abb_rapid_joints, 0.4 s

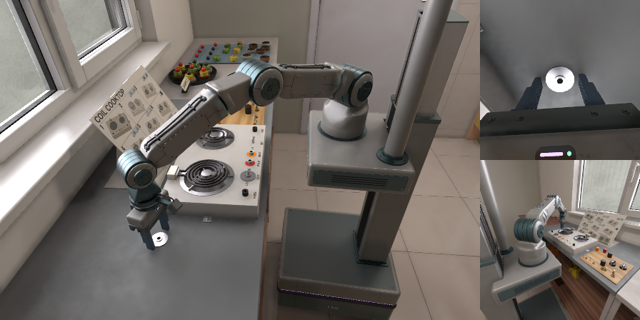R joints -46 67 -1 47 1 67 57, 550 499 19, -1 0 -100, 20 98 0, 57. Torso joints 483. Base. Camera 214 989 668, 17 -78 -60, -98 -18 -4
MoveAbsJ [-45.6,66.9,-0.5,46.7,0.8,66.7,56.6], vmax, fine, tool0;
g_MoveTo 57.2;
Set_torso [483.1];
Set_base [0.0,0.0,0.0];

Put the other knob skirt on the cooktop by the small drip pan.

MoveAbsJ [-45.7,67.5,-0.5,46.5,0.8,66.2,56.6], vmax, fine, tool0;
